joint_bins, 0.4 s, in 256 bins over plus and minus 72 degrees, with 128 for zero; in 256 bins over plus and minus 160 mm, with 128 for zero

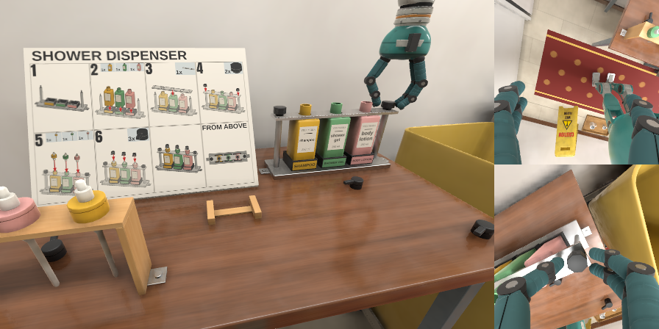R joints 82 76 -79 49 -77 84 -61, 515 -575 158, 1 0 -100, -63 -77 0, 32, tips 0 -25 145, 12 24 146, -12 24 147. L joints 65 93 -21 111 -68 116 -47, 343 380 352, 0 0 -100, 0 -100 0, 126, tips 0 75 145, 12 -74 147, -12 -74 147. Torso joints 479. Base. Head -27 27. Camera 190 -42 263, 79 -40 -45, -45 -89 0

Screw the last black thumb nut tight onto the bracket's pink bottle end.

125 129 133 131 124 129 39 64 128 128 128 128 128 128 128 128 128 128 128 128 128 128 128 128 255 128 128 128 128 128 128 128 128 128 128 128 128 128 128 128
